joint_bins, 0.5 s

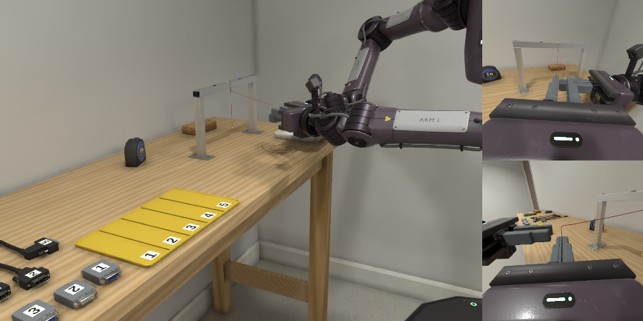R joints 38 74 -88 108 47 -6 -116, 565 -275 111, 96 29 0, 29 -96 0, 0. L joints 46 7 -64 69 -16 16 -140, 563 -244 134, 26 -97 -1, -97 -26 0, 15. Torso joints 680. Camera 968 863 384, -25 -92 -31, -96 27 -3

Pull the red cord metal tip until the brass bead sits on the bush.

128 128 128 128 128 128 128 0 133 113 126 110 132 131 126 32 128
